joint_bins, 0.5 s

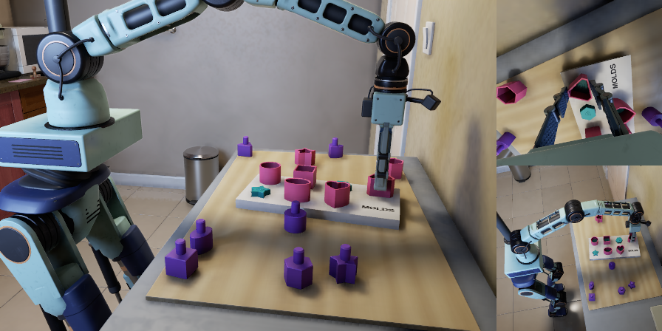R joints -6 62 -5 50 6 67 8, 700 45 929, 0 1 -100, -11 -99 -1, 50. Torso joints 399. Base. Camera 592 -857 1251, -19 93 -33, 98 20 -1

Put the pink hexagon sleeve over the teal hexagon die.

127 124 127 128 127 132 129 106 128 128 128 128
